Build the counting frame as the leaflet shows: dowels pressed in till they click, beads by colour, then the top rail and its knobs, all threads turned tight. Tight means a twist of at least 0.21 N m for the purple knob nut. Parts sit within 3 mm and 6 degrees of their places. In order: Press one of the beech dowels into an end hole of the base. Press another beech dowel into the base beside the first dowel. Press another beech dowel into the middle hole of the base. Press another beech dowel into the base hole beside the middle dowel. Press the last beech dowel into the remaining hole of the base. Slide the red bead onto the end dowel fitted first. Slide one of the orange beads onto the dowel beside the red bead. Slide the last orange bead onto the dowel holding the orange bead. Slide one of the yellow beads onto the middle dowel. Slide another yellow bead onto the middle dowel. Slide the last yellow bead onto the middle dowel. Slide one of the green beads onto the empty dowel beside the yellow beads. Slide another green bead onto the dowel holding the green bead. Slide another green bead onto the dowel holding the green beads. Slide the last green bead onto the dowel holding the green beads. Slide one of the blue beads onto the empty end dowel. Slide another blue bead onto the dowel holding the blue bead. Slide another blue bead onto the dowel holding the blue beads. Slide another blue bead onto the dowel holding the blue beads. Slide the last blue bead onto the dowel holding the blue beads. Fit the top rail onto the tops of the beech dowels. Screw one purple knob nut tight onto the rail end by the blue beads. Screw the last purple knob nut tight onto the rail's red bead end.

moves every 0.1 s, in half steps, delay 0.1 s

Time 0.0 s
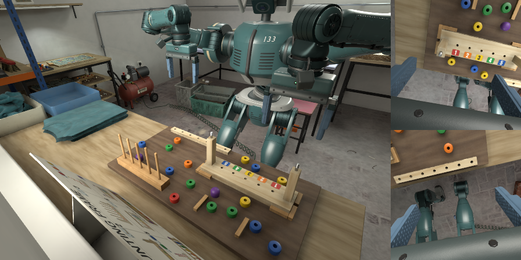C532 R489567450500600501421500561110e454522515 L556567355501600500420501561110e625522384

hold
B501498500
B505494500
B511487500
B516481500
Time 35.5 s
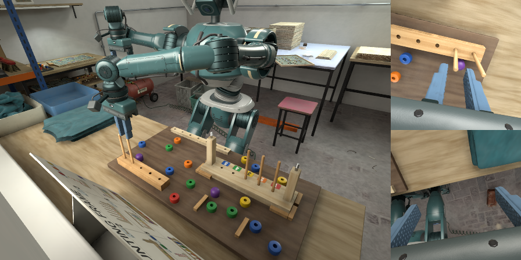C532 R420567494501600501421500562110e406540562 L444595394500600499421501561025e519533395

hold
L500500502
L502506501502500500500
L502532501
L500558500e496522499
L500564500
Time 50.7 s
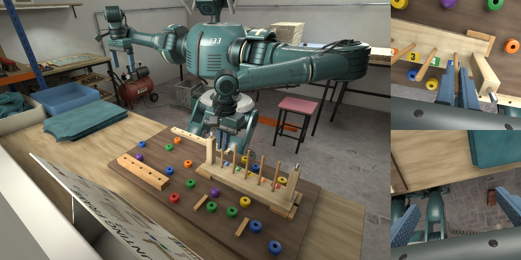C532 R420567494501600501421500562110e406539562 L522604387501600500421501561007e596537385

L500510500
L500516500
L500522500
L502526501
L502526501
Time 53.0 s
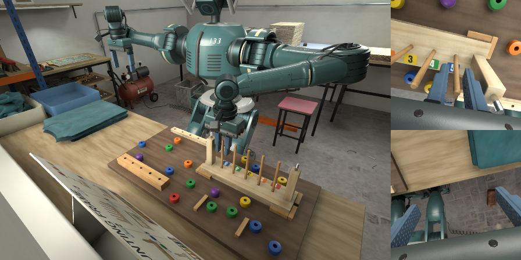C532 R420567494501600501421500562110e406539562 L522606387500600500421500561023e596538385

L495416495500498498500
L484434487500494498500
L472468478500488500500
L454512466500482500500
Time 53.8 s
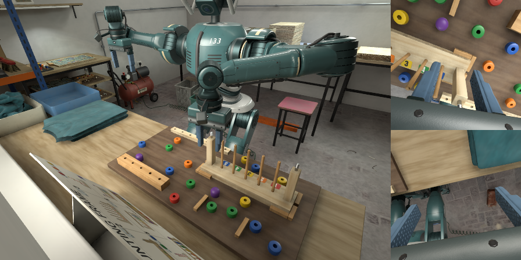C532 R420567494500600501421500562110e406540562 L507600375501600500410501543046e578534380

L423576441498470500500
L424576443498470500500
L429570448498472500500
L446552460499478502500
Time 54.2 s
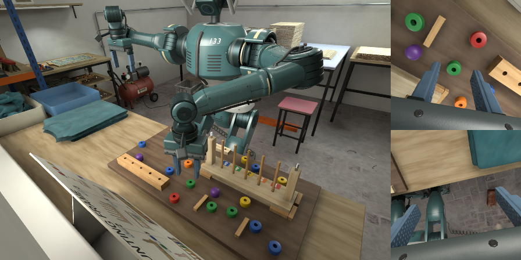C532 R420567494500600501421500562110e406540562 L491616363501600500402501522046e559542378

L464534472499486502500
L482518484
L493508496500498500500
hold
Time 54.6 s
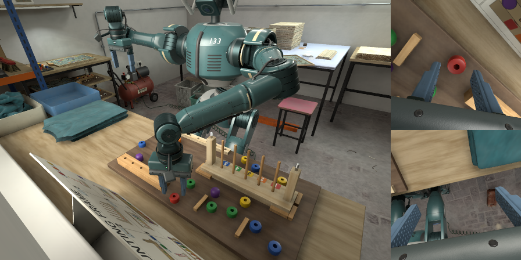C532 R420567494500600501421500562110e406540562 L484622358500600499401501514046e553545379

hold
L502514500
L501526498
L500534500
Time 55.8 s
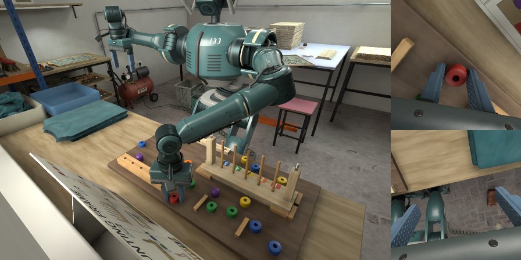C532 R420567494501600501421500562110e406540562 L484630358500600498401501513029e552549379

hold
L500500500500500500494
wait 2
L502484500500498500500
L511464501500496500500
L533448502500490500500e542462495
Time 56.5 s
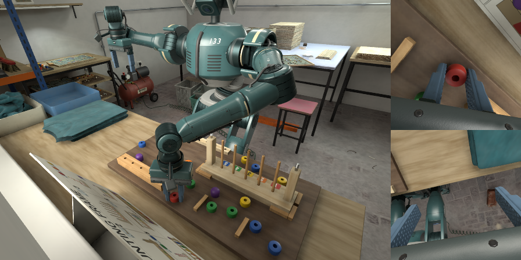C532 R420567494501600501421500562110e406540562 L485626358500600498401501512029e553547379

L558440502502482500500
L579440501502476500500
L592442504502472500500
L598446504500470500500
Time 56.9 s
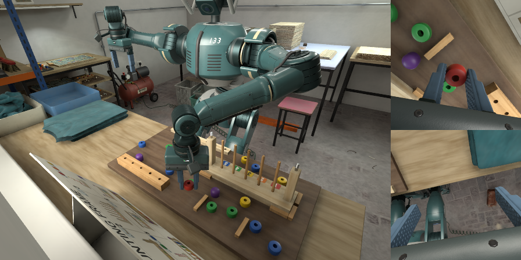C532 R420567494501600501421500562110e406539562 L501614358500600499400500496029e570539379

L602450503500470500500
L601454501502470500500
L601454501502468500500
L600454503500468498500
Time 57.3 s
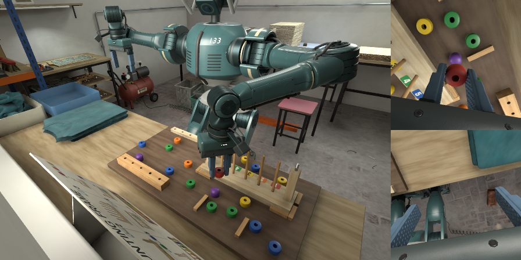C532 R420567494501600501421500562110e406539562 L522603359499600499404499473029e593537384

L602456503500468498500
L602458503502468500500
L603462501502468500500
L596470503500472498500
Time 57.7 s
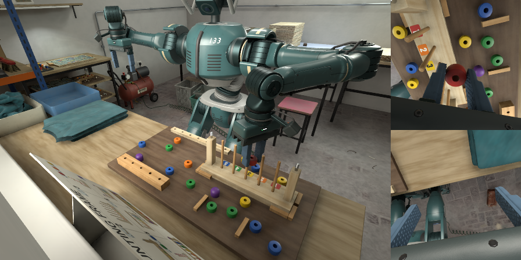C532 R420567494501600501421500562110e406539562 L544594360499600500413499451029e611540394

L583482502500474498500
L560500499501482498500
L535512499502490500500
L515512500500496500500
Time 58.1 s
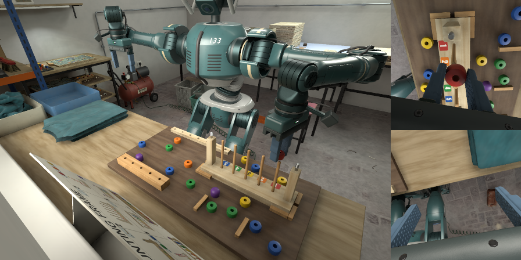C532 R420567494501600501421500562110e406539562 L557593361500600500420500439029e620544401

hold
hold
hold
L500508498
L500516498
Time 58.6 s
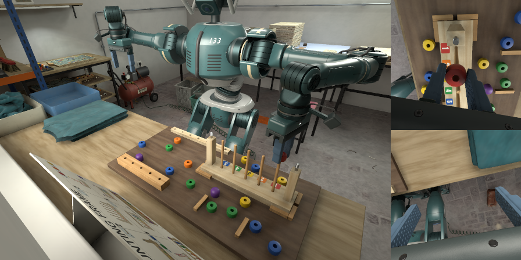C532 R420567494501600501421500562110e406539562 L558594361500600500421500439029e621545402

L500522498
L500526500
L498534500
L500540500
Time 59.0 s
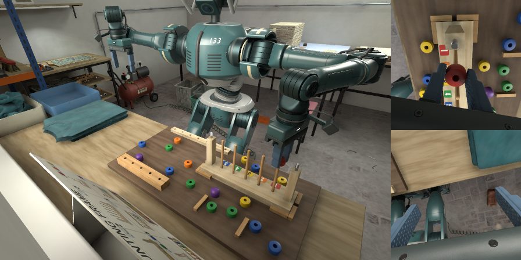C532 R420567494501600501421500562110e406539562 L557598361500600500421500439029e621545402

L500550500
L500556500
L500552500
L500540500500500500510
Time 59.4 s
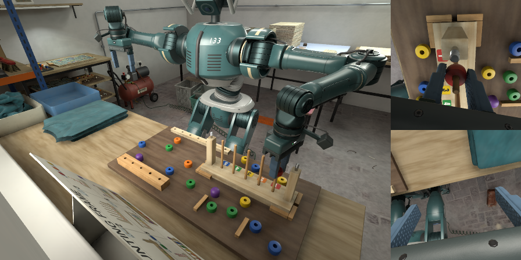C532 R420567494501600501421500562110e406539562 L558610361500600500421500439029e620546401

L500522500
hold
L500500500
hold
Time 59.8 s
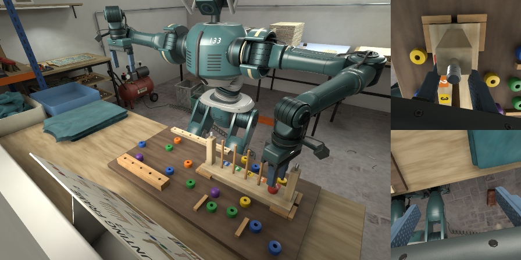C532 R420567494501600501421500562110e406539562 L558614361500600500421500439039e620546401

hold
hold
L498482500500500500507
L493460504
L479434514
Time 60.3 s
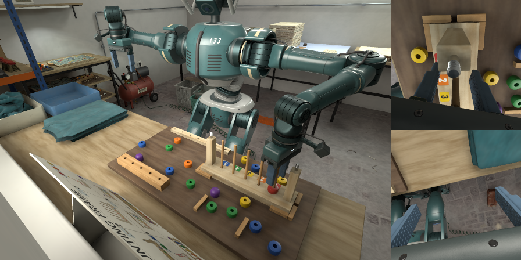C532 R420567494501600501421500562110e406539562 L557610361500600500421500439046e620546401

L460418522
Re502500500 L435418537e468468473
L417430548
L405444555500500498500
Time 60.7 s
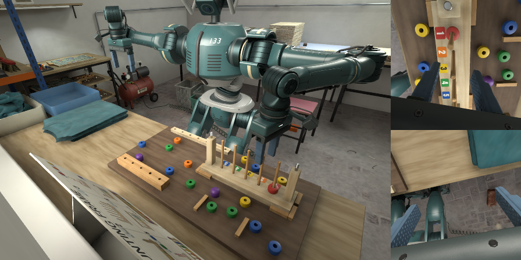C532 R420567494500600501421500562110e406539562 L544594368500600499421500439046e614540396

L397458559
L394468560e415448458
L392478563
L392492563
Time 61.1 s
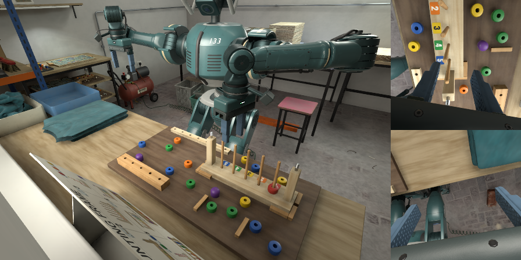C532 R420567494500600501421500562110e406539562 L522586380501600499421500439046e596530387

L394510560
L404534553
L417558546e407502482
L435586535e422514487
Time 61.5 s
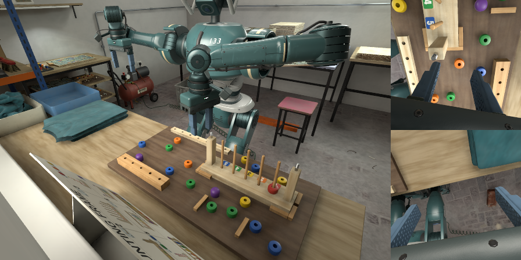C532 R420567494500600501421500562110e406539562 L501592392501600499421500439046e574527381

L451604525
L469612516
L482608509
L492586502500500502500
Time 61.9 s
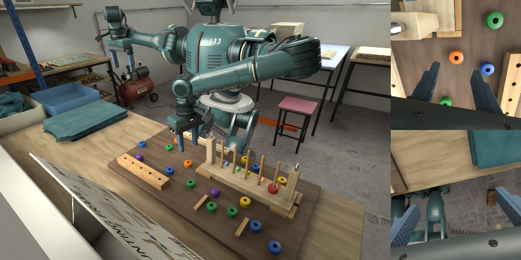C532 R420567494501600501421500562110e406539562 L493615396501600499421500439046e562535379

L498556500
L500526500
L500508500
hold
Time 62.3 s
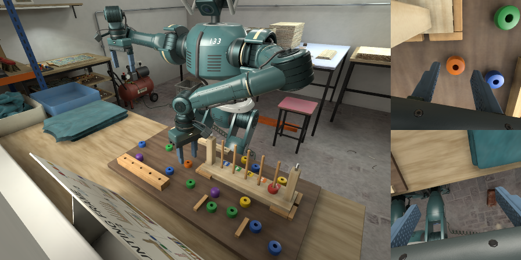C532 R420567494501600501421500562110e406539562 L493622396501600499421500439046e560539379

hold
L500514500
L500528500
L500534500
L500528500500500500491
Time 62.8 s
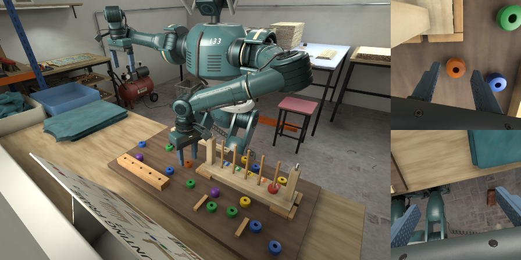C532 R420567494501600501421500562110e406539562 L493626396501600499421500439046e559542378

L500518500
L500510500
hold
hold
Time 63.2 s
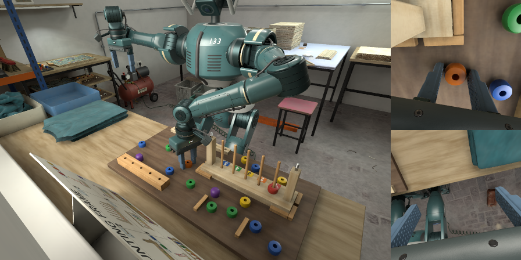C532 R420567494501600501421500562110e406539562 L493630396501600499421500439037e558543378

L500500500500500500488
hold
hold
hold
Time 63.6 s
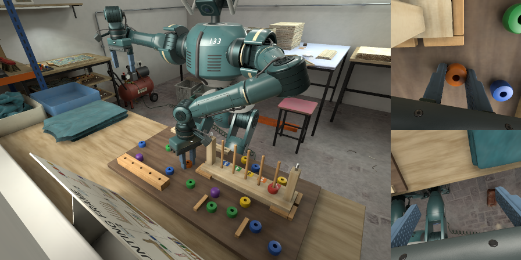C532 R420567494501600501421500562110e406539562 L493630396501600499421500439028e558543378

L500500500500500500496
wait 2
L502482500e502482501
L502460500
L503430497
L507408496
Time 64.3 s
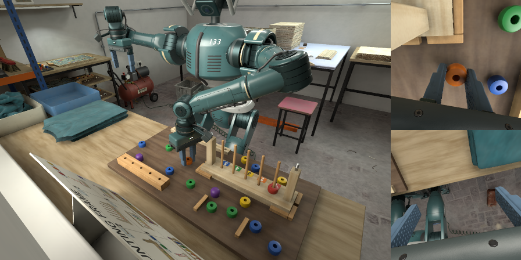C532 R420567494501600501421500562110e406540562 L493622396500600499421500439028e561538379

L516392492
L526386487
L540394478e563456511
L555408472e576464514
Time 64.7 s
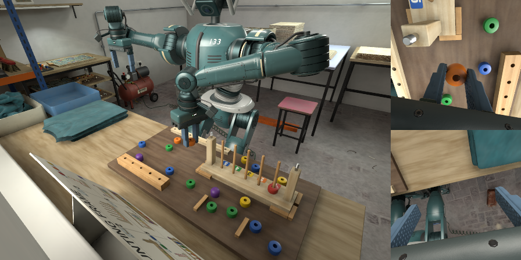C532 R420567494501600501421500562110e406539562 L499598393500600499421500439028e571529381

L571432461
L582456457
L592482450
L602502445
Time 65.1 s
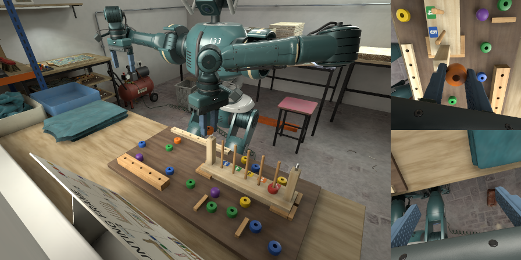C532 R420567494501600501421500562110e406539562 L516588384500600500421500439028e591529385

L605516442
L605520442
L600520446
L589518451
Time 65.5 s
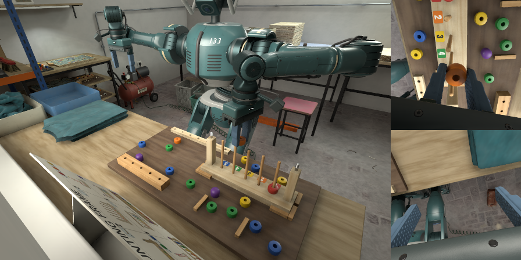C532 R420567494501600501421500562110e406539562 L536591374500600500421500439028e606536391

L567514462
L544510477
L520504489
L507502496
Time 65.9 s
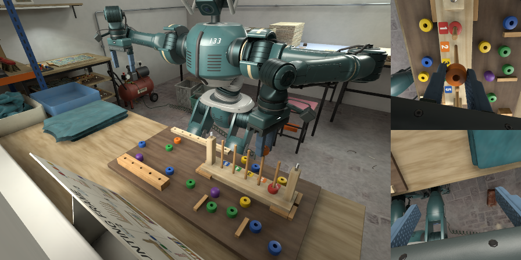C532 R420567494501600501421500562110e406539562 L549594367501600500421500439028e617543398

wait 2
L498500500
hold
L498500500
L498500500
hold
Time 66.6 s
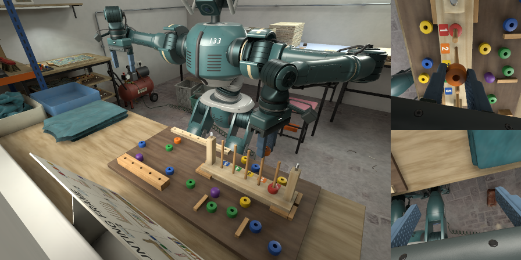C532 R420567494501600501421500562110e406539562 L549594367501600500421500439028e617543398

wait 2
L498508500
L498516500
L500524500
L500528500
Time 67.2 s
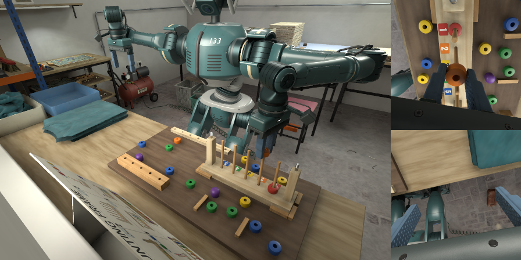C532 R420567494501600501421500562110e406539562 L548596367501600500421500439028e617543398

L500538502500500502500
L500546500
L500556500
L500562500e493500498
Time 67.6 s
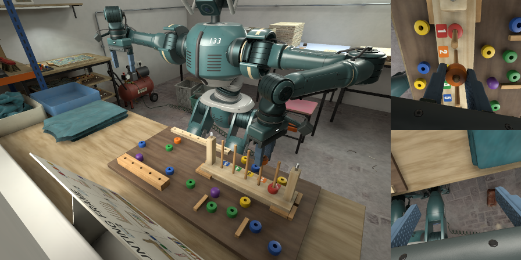C532 R420567494501600501421500562110e406539562 L548605367500600500421500439028e617544398

L500558500
L500544500500500500511
L500526500
hold
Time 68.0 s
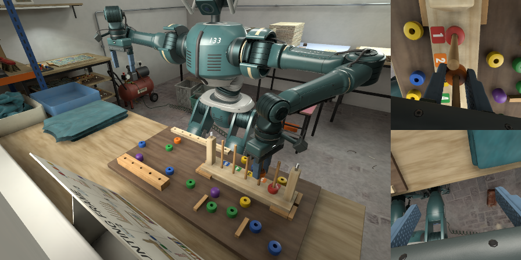C532 R420567494501600501421500562110e406539562 L549616368501600500421501439032e615545397

L500500500
hold
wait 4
L502500500
hold
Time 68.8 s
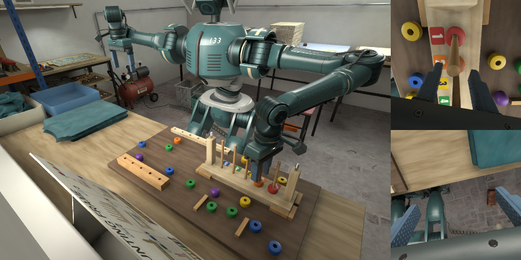C532 R420567494501600501421500562110e406539562 L548616368500600500421500439039e615545397

hold
hold
L498480500500500500507
L497456503
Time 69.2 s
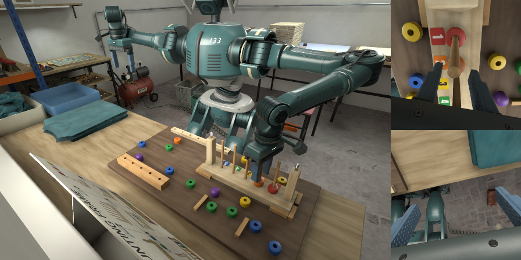C532 R420567494501600501421500562110e406539562 L549615368500600500421500439042e616544397

L487428514
L476412527500502500500
L456412544500506500500
L439426561500508500500e465464476
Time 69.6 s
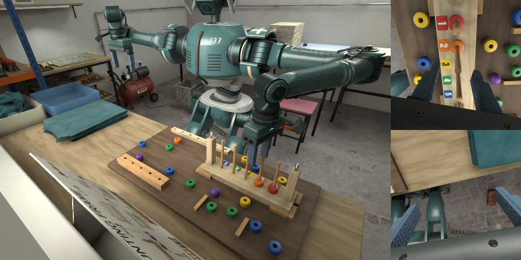C532 R420567494501600501421500562110e406539562 L545600371500600500420500440046e616543397

L424448575500510498500e448454466
L414468586500510498500e430452460
L410486591502510500500e413454458
L408496592502510501500e399456462
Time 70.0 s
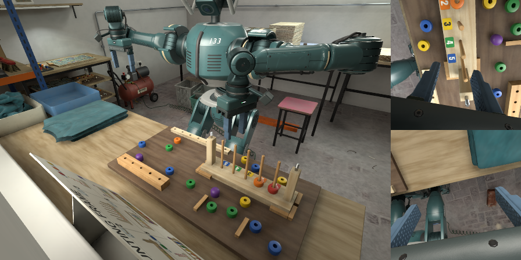C532 R420567494501600501421500562110e406539562 L525590390501600499416500446046e600532388

L408500593500510502500e386458467
L406502594500510502500e378462473
L406506594502510501500e368466484
L406510592502510501500e363472496
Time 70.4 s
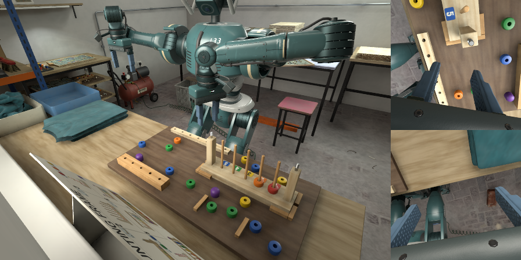C532 R420567494500600501421500562110e406539562 L506590409501600499412500453046e574523382

L407522590500510502500e361486504
L412540584500510502500e363502512
L422564575502510501500e374520517
L434584564502508501500
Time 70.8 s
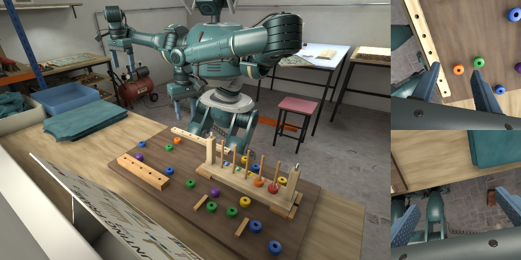C532 R420567494500600501421500562110e406539562 L488598427501600499409500459046e545522385

L452600545
L468604529
L483586513
L493558504500502502500
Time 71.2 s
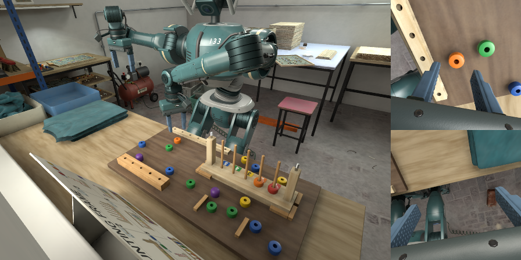C532 R420567494501600501421500562110e406539562 L480618434501600499408500461046e531534387

L498530500
hold
hold
hold
